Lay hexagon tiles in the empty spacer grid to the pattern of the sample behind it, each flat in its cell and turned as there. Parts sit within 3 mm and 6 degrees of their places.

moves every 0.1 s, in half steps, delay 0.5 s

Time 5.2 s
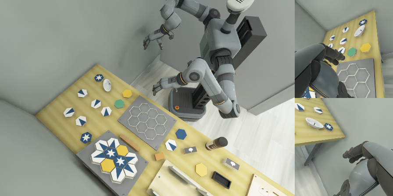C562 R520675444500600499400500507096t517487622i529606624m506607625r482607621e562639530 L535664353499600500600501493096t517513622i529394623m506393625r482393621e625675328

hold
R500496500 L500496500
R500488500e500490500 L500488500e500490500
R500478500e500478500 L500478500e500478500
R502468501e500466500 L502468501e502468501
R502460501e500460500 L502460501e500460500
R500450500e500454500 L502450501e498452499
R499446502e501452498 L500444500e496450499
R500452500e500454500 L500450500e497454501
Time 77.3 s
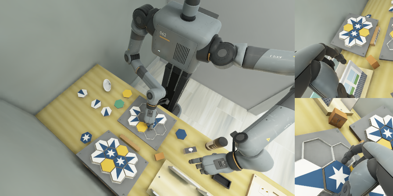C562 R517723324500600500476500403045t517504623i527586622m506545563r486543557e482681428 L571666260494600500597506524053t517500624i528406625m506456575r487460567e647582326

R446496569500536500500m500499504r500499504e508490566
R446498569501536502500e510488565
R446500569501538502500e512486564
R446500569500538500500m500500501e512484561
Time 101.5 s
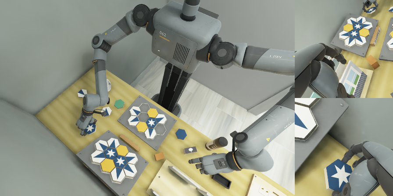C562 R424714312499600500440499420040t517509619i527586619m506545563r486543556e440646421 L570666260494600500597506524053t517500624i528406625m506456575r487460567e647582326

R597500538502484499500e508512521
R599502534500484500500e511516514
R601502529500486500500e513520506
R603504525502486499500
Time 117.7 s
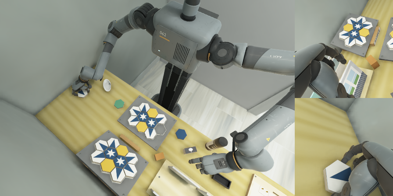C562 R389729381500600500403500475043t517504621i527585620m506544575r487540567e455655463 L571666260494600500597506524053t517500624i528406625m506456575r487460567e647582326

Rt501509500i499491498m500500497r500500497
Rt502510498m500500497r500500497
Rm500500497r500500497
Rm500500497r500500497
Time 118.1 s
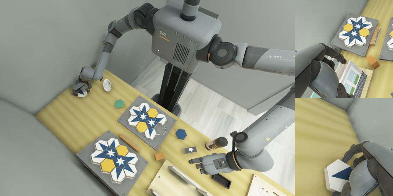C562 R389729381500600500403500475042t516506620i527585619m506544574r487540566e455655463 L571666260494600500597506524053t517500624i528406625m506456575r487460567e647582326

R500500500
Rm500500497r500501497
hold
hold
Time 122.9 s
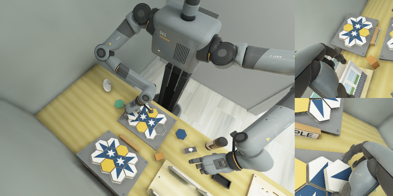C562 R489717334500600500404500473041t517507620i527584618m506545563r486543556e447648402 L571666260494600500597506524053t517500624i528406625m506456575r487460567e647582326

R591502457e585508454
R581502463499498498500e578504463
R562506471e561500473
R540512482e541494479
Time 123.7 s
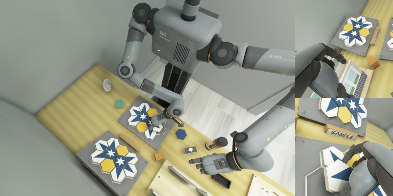C562 R529718316500600501404500472041t517507620i527584618m506545563r486543556e480655377 L571666260494600500597506524053t517500624i528406625m506456575r487460567e647582326

hold
R503500501497502507500e507492493
R507500503494502513500
R507504503493502516500
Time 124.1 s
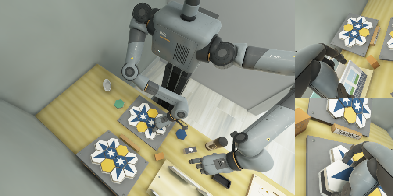C562 R533720314500600501404500472041t517507620i527584618m506545563r486543556e486653374 L571666260494600500597506524053t517500624i528406625m506456575r487460567e647582326

R504512502494502513500
R501516502495502508500
R498514501
hold
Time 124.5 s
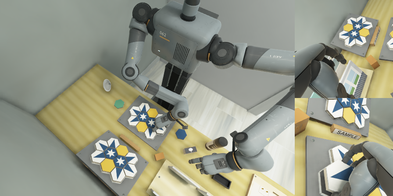C562 R533720314497600499404497472041t517507620i527584618m506545563r486543556e486653373 L571666260494600500597506524053t517500624i528406625m506456575r487460567e647582326

R500502500
hold
hold
Rt501508500i499492500
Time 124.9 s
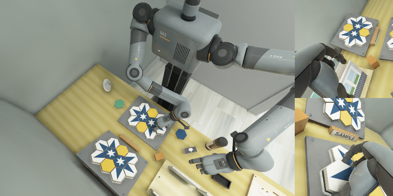C562 R534723314489599495404488474041t517507620i527584618m506545563r486543556e491653372 L571666260494600500597506524053t517500624i528406625m506456575r487460567e647582326

R498496501t501504500i500497500
R498492501t500500501i500500501
R498488501502500499500t500499502i500501502
R495482503505500490500t500498503i500502503e473488498
R485476507508500479500t500498503i500502504e448478497
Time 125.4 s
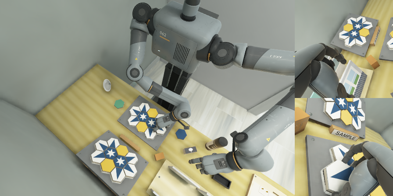C562 R534723314489599495404488474041t517507620i527584618m506545563r486543556e492654373 L571666260494600500597506524053t517500624i528406625m506456575r487460567e647582326

R467472518508500483500t500497502i500505504m500500502r500499502e432472500
R450470534t500493501i500506503m500500506r500499505e428478510
R435470548t500487499i501513501m500498507r500499506e420486527
R425470554t500486498i501512500m500499507r500499505e414488540
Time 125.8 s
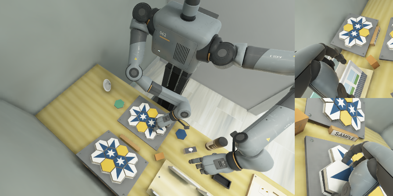C562 R533722314491599496404490474044t517505621i527586620m506545563r486543556e491654372 L571666260494600500597506524053t517500624i528406625m506456575r487460567e647582326

R420470557m500500506r500499505e414484547
R420472557i501505499r500499504e416480550
R420474557r500499504e420478557
R417474557m500500501e423472562
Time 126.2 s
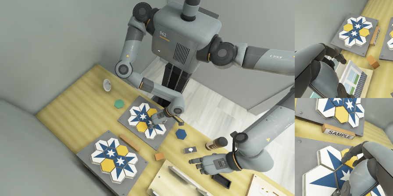C562 R526716319500600500404500473052t516500624i528592625m506544567r487542559e478649373 L571666260494600500597506524053t517500624i528406625m506456575r487460567e647582326

R417474556m500500501e428464566
R420474557e433460570
R429476552e444462568
R439480545t501500500e455466564
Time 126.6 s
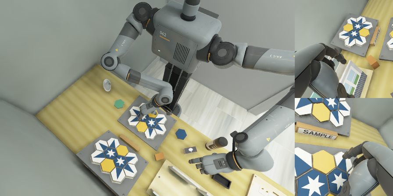C562 R509709332500600500404500473070t516488622i529604624m506544574r487541565e459645383 L571666260494600500597506524053t517500624i528406625m506456575r487460567e647582326

R453486534500502500500e468472551
R467490523
R485494510
hold
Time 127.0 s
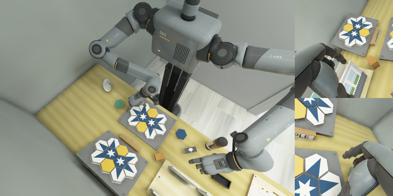C562 R491703344500600500404500473070t516487622i529605624m506544575r487540567e443638397 L571666260494600500597506524053t517500624i528406625m506456575r487460567e647582326

hold
hold
hold
hold
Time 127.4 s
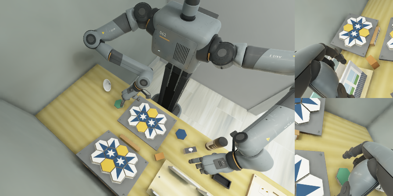C562 R482701350500600500403500474070t517488622i529605624m506544575r487540567e436632408 L571666260494600500597506524053t517500624i528406625m506456575r487460567e647582326

hold
hold
hold
hold
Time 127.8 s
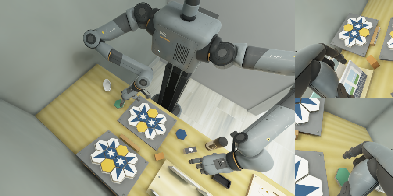C562 R482701350500600500403500474070t517488622i529605624m506544575r487540567e436631409 L571666260494600500597506524053t517500624i528406625m506456575r487460567e647582326

hold
hold
hold
hold
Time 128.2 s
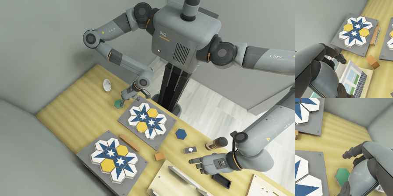C562 R482701350500600500403500474070t517488622i529605624m506544575r487540567e436631409 L571666260494600500597506524053t517500624i528406625m506456575r487460567e647582326

hold
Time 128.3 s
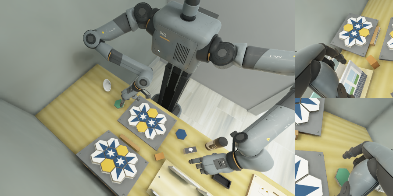C562 R482701350500600500403500474070t517488622i529605624m506544575r487540567e436631409 L571666260494600500597506524053t517500624i528406625m506456575r487460567e647582326

hold
hold
hold
hold
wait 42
done
